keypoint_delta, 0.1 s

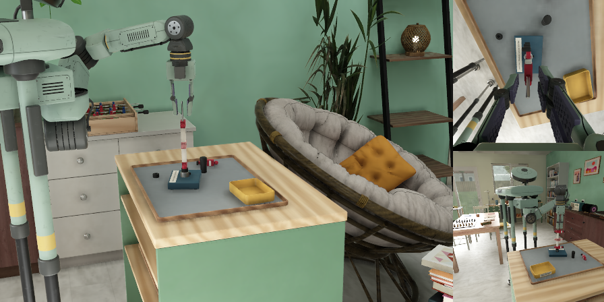R -142 370 1793, 0 100 0, 100 0 -2, 30. Base. Camera 615, -1 27 96, 100 2 0

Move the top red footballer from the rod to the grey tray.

R499529501500500499500500499 B500500500
